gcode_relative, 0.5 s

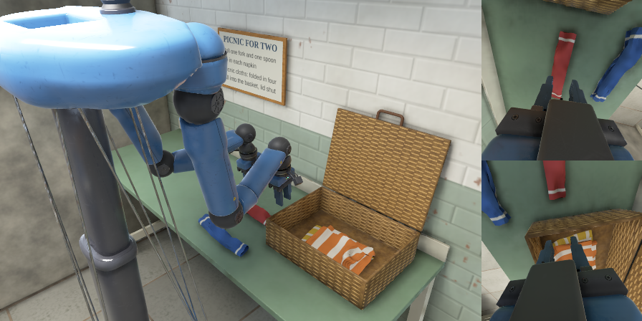R 490 -134 996, 14 1 -99, 99 2 14, 35. L 495 29 997, 14 0 -99, -99 3 -14, 35. Base. Camera -406 -872 1772, 60 65 -47, 72 -69 -3

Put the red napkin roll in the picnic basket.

T1 G91 G1 X8.5 Y44.6 Z-4.6 A-0.1 B1.8 C-0.5 S68.0
T2 G91 G1 X7.0 Y32.4 Z-4.2 A0.0 B1.5 C0.7 S64.9
